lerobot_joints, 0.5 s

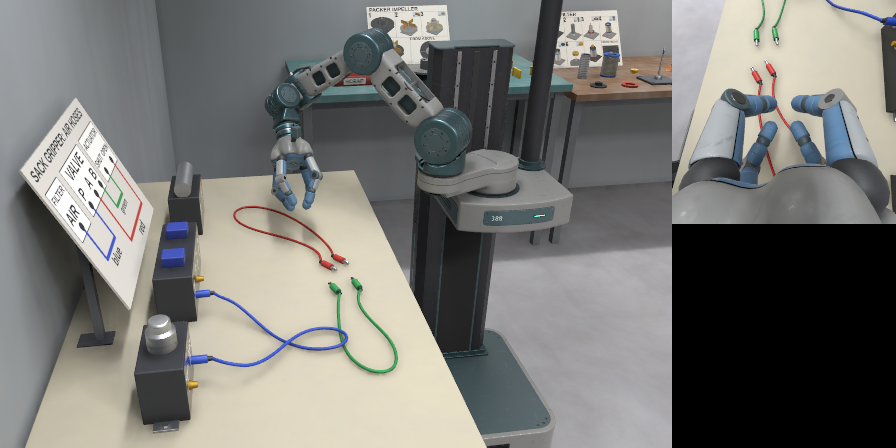R joints 66 59 40 91 -74 58 65, 135 -496 112, 67 8 -74, -43 -77 -47, 34, tips 0 -26 158, 27 0 158, 0 26 158, -27 0 157. Torso joints 590. Base. Camera 1520 -608 747, -88 13 -45, 14 99 0
{"j1.pos": 66.3, "j2.pos": 58.8, "j3.pos": 39.9, "j4.pos": 91.3, "j5.pos": -74.0, "j6.pos": 58.2, "j7.pos": 65.1, "grip.pos": 21, "thumb_x.pos": 0.0, "thumb_y.pos": -26.0, "thumb_z.pos": 157.5, "index_x.pos": 26.6, "index_y.pos": 0.0, "index_z.pos": 157.7, "middle_x.pos": 0.0, "middle_y.pos": 26.5, "middle_z.pos": 157.7, "ring_x.pos": -26.7, "ring_y.pos": 0.0, "ring_z.pos": 157.2, "t1.pos": 590.1, "forward.pos": 0.0, "left.pos": 0.0, "turn_left.pos": 0.0}

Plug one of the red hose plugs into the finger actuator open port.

{"j1.pos": 52.7, "j2.pos": 52.5, "j3.pos": 42.6, "j4.pos": 86.5, "j5.pos": -65.1, "j6.pos": 66.4, "j7.pos": 51.3, "grip.pos": 21, "thumb_x.pos": 0.0, "thumb_y.pos": -26.0, "thumb_z.pos": 157.2, "index_x.pos": 26.8, "index_y.pos": 0.0, "index_z.pos": 157.8, "middle_x.pos": 0.0, "middle_y.pos": 26.4, "middle_z.pos": 157.7, "ring_x.pos": -26.8, "ring_y.pos": 0.0, "ring_z.pos": 157.3, "t1.pos": 590.1, "forward.pos": -0.1, "left.pos": 0.0, "turn_left.pos": 0.0}
